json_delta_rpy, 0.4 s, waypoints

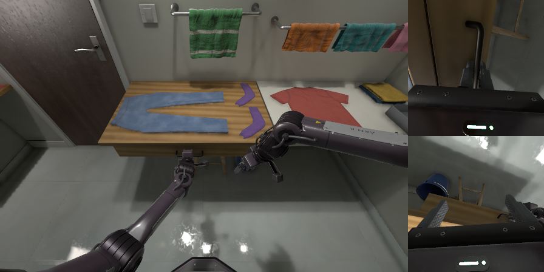R 492 -183 844, 24 11 -96, -44 90 -1, 107. L 660 78 688, 82 0 -58, -58 0 -82, 10. Base. Head 0 48. Camera 131 -1 1428, 67 0 -74, 0 -100 0

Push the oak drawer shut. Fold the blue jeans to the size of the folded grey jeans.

{"right": {"position": {"x": 7.7, "y": -15.0, "z": -4.9}, "rotation": {"roll": 0.1, "pitch": -0.8, "yaw": 2.8}, "grip": 0.89}, "left": {"position": {"x": 0.8, "y": 0.3, "z": 0.0}, "rotation": {"roll": 0.3, "pitch": -0.2, "yaw": -0.3}, "grip": 0.35}}
